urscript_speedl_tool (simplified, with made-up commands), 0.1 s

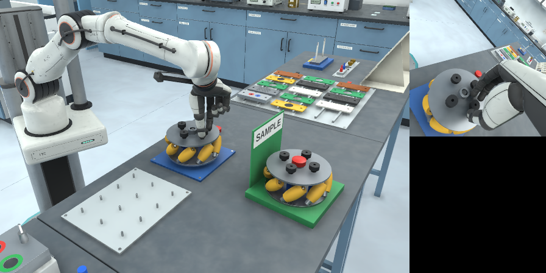R -12 504 964, 0 100 1, 17 -1 98, 30, tips 21 39 177, 33 90 178, 9 91 178, -14 57 93, -30 55 85. Camera 616, -1 48 87, 100 2 0

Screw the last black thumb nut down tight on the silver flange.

speedl(in_tool([-0.008, -0.011, 0.005, 0.00, 0.00, 0.00]), a=5)
rq_move(210)
set_thumb([0.000, 0.000, 0.000])
set_index([0.000, -0.018, 0.001])
set_middle([0.000, -0.016, 0.000])
set_ring([0.000, 0.000, 0.000])
set_little([0.000, 0.000, 0.000])
